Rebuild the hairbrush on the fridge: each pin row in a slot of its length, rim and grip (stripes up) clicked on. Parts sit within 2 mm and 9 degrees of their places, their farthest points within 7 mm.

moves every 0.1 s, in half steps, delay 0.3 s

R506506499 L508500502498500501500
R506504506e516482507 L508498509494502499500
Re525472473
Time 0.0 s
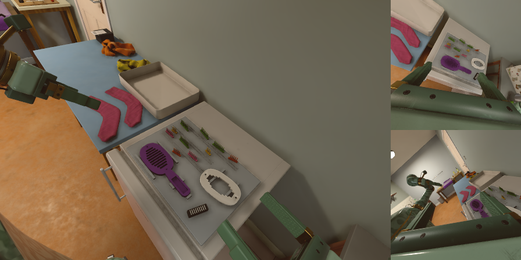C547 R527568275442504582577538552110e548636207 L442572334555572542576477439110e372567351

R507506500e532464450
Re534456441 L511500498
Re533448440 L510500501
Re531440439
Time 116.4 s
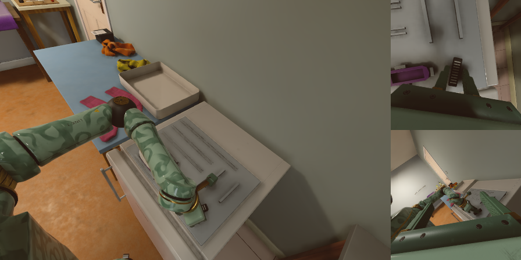C547 R537568235474505597590538522110e530620134 L517649299533594512535500406020e462592345

hold
L507496500
L507486500
L506476501
L505470504500506500500
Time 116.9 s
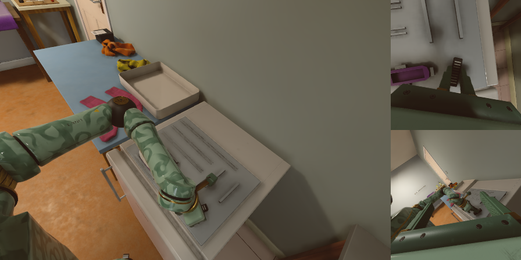C547 R537568235474505597590538522110e530620134 L517649299534593512535500406019e462592345

L497474514500522500500
L487482524499540503500
L478492537499558503500
L471500544498572501500
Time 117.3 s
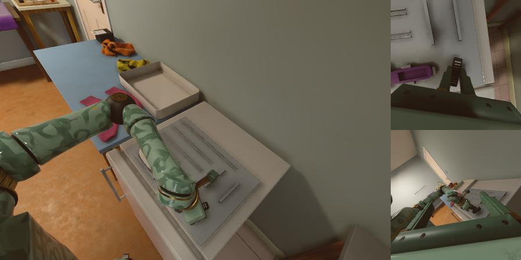C547 R537568235474505597590538522110e530620134 L517644300534593512533499406019e462589346

L468504548498578501500
L467504546498578501500
L468506548498578501500
L469506545498576501500
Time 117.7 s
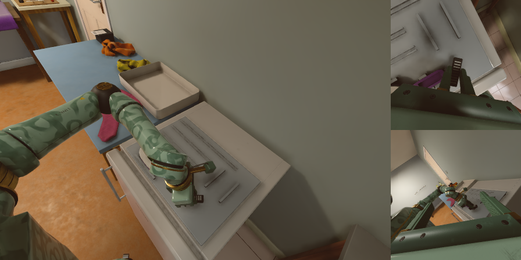C547 R537568235474505597590538522110e530620134 L511641307536593497493500400019e448586354

L478510537500560500500
L487514524500540500500
L496518512501520502500
L503520505
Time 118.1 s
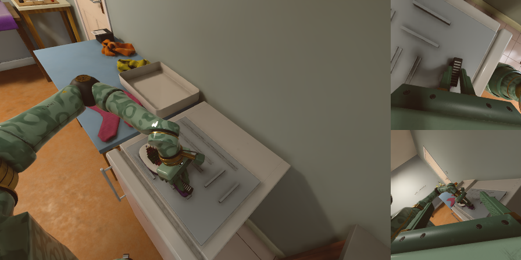C547 R537568235474505597590538522110e530620134 L503641316528593478440499420019e433585359

L506518501
L506514501
hold
hold
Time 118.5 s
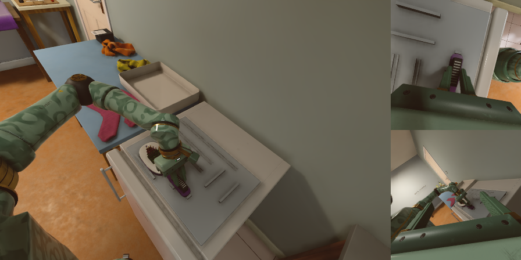C547 R537568235474505597590538522110e530620134 L501644320524593474426500433019e430585360

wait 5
L504504502
hold
hold
hold
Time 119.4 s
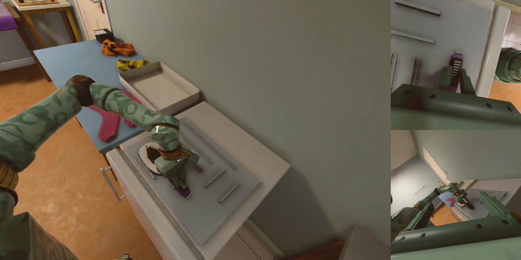C547 R537568235474505597590538522110e530620134 L501645320524593474426500432019e430586360

L506506501498502501500
L506508501
L507510503
L507510503
L506512501
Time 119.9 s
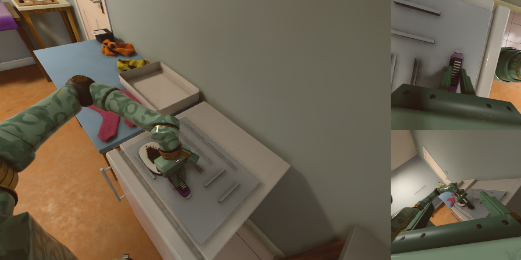C547 R537568235474505597590538522110e530620134 L501645320523593473426499433019e430586360

L504514500
L504516500
L506516501
L504514502
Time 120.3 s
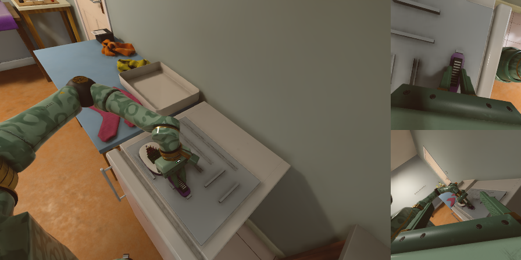C547 R537568235474505597590538522110e530620134 L501647320523593473426499433019e430587360

L504516502
hold
L506516501
hold
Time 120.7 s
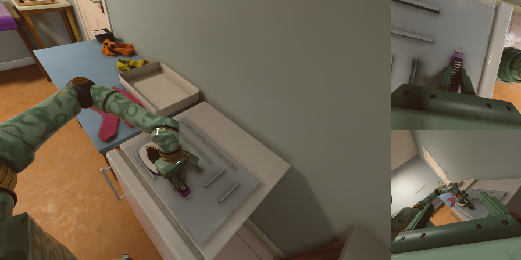C547 R537568235474505597590538522110e530620134 L501648320524593473426500433019e430588360

hold
L506510501
L506504501
L506500501
L506496501
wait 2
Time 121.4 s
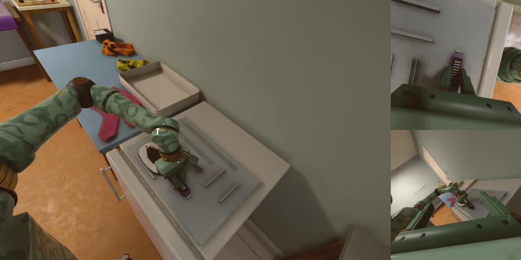C547 R537568235474505597590538522110e530620134 L501648320524593473426500433019e430588360

hold
L504506502
L504508502503500501513
L504508502
hold
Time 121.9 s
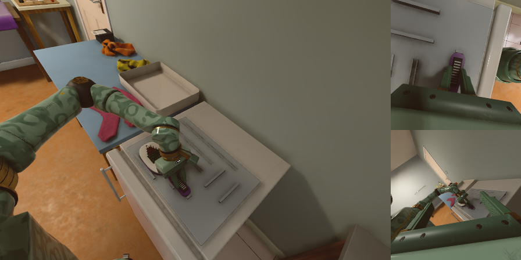C547 R537568235474505597590538522110e530620134 L501647320524593472426499433019e430587360

hold
hold
hold
L502496503
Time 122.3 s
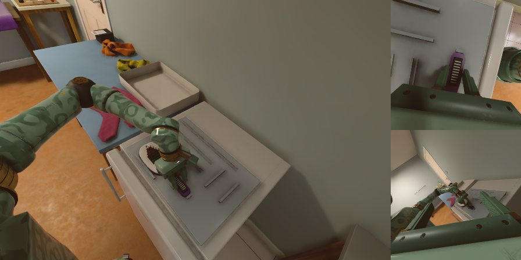C547 R537568235474505597590538522110e530620134 L501648320524593473426500433032e430588360

L499484506
L495470510498500501500e422476510
L485456518498498501500
L459444537496490498500
L435434554495484496540
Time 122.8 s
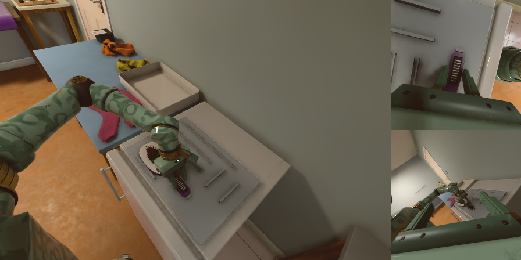C547 R537568235474505597590538522110e530620134 L500646321524593474426500433032e429587360

L419436563495480496540
L422444560495478496540
L438458548495482496540
L457472533496488498535
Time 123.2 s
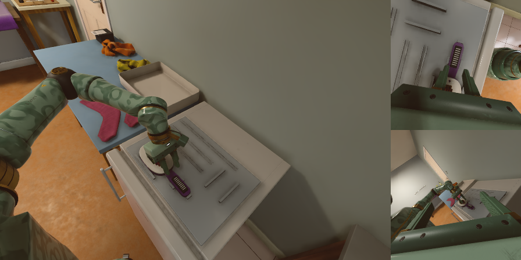C547 R538568235474505597590538522110e530620134 L491633328528592473431500428034e415581361

L480488517498494501500
L499498506
hold
hold
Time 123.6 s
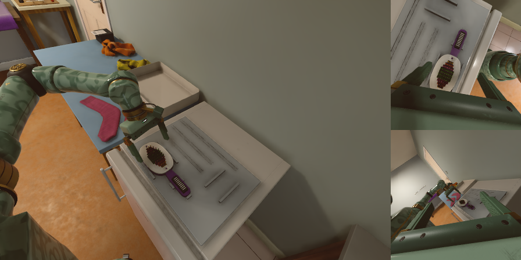C547 R537568235474505597590538522110e530620134 L476623339535590475441500419109e395579358

hold
hold
hold
hold
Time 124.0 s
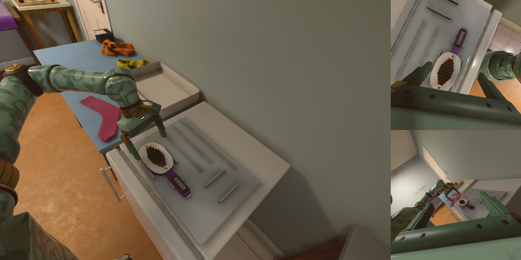C547 R537568235474505597590538522110e530620134 L475623339534591475442500419109e394579358

hold
hold
hold
hold
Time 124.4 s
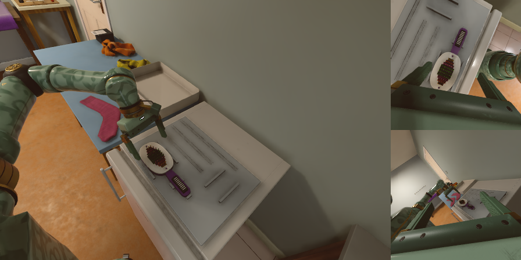C547 R537568235474505597590538522110e530620134 L475623339534591475442500419109e394579358

hold
hold
hold
hold
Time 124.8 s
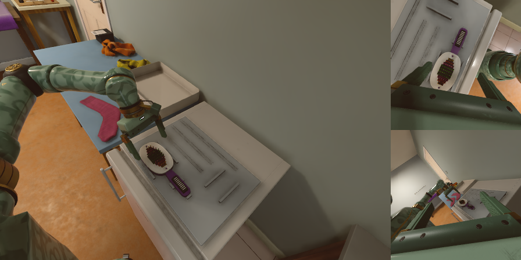C547 R537568235474505597590538522110e530620134 L475623339534591475442500419109e394579358

done
